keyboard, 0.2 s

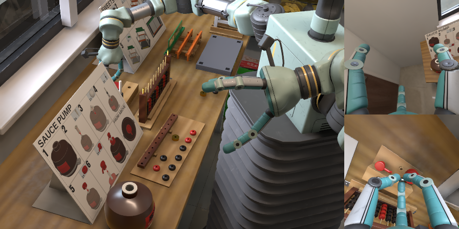R -175 990 1409, -7 100 2, 22 -1 98, 9, tips 0 -12 146, 11 6 147, -11 6 146. L 119 522 673, -93 37 -3, 0 7 100, 142, tips 0 82 147, 71 -41 147, -71 -41 147. Base. Camera 1079, 4 63 77, 100 -6 0

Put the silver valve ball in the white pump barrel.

R> d1 r32 s4 i2 j4 x9
